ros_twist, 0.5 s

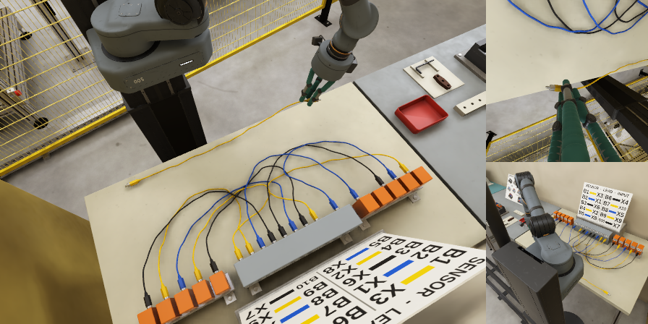R 279 445 964, -12 -20 -97, 60 -80 9, 19. Base. Camera 730 12 1683, -42 17 -89, 44 90 -4

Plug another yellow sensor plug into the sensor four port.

twist: {linear: {x: 0.124, y: 0.001, z: 0.030}, angular: {x: 0.05, y: 0.05, z: -0.68}}
gripper: {position: 0.010}
cmd_vel: {linear: {x: 0.000, y: 0.000}, angular: {z: 0.000}}
